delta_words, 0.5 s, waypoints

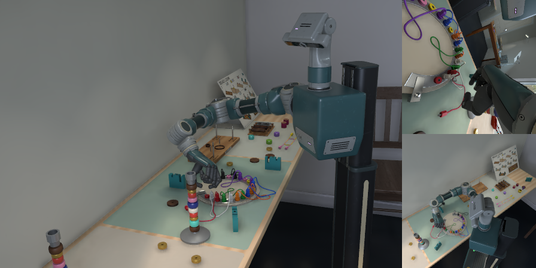R -24 627 1268, -12 88 -45, 97 1 -25, 10, tips 17 29 106, 18 65 108, 6 43 74, -10 40 66, -22 39 60. Base. Camera 699, -2 32 95, 100 6 0

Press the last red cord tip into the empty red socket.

R left 46 down 14 near 21 tipaway 25 ccw 22 tipright 2 open 1t500500500i500500500m500500500r500500500l500500500 B500500500
